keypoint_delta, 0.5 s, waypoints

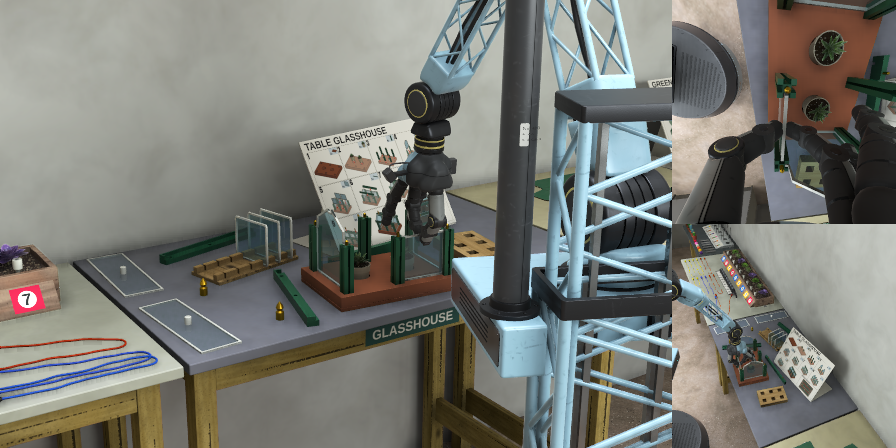R 173 661 1998, -4 100 8, -44 -9 89, 0, tips 0 -12 175, 30 97 176, 0 9 178, -30 96 176. Base. Camera 792, 0 31 95, 100 1 0

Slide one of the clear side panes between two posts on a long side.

R500500500504501491496500507t500493500i500502499m500507501r500502499
